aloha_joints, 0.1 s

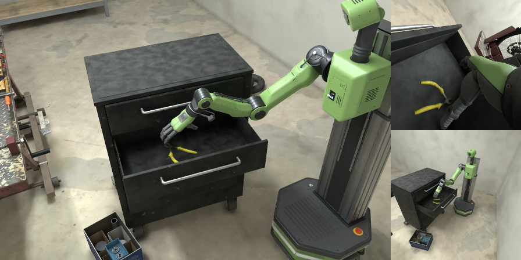R joints 45 13 76 -85 -17, 678 -316 166, -4 -33 -94, 100 6 -6, 96, tips 15 -31 111, 21 124 112, 4 126 113, -13 126 109. Torso joints 581. Camera 1138 836 1200, -33 -70 -63, -90 44 -3
[0.794, 0.235, 1.319, -1.485, -0.295, 1.00, 0.015, -0.031, 0.111, 0.021, 0.124, 0.112, 0.004, 0.126, 0.113, -0.013, 0.126, 0.109, 0.581]

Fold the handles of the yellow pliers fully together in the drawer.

[0.698, 0.266, 1.317, -1.348, -0.300, 1.00, 0.015, -0.032, 0.111, 0.021, 0.125, 0.111, 0.004, 0.126, 0.113, -0.013, 0.126, 0.108, 0.581]
